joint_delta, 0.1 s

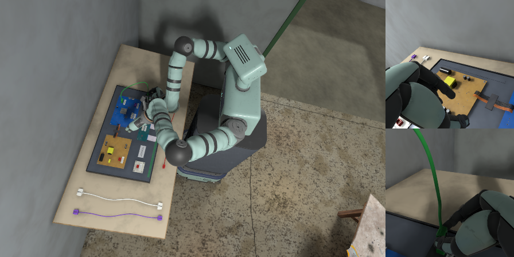R joints 123 9 -119 98 -136 113 -1, 497 -32 875, 70 -4 -71, -1 -100 4, 4, tips 12 28 104, 13 53 106, 5 38 53. L joints 119 67 -112 123 -149 93 -52, 535 217 948, 34 -21 -92, -50 -86 1, 16, tips 12 -19 104, 13 -60 105, 5 -36 62. Torso joints 195. Base. Camera 384 667 1960, -13 -45 -88, -97 -13 21

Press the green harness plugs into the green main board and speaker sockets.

R501496497496510495472496t500510497i502489497m500500500 L500500500500500500500499t500499500i500500500m500500500 B500500500
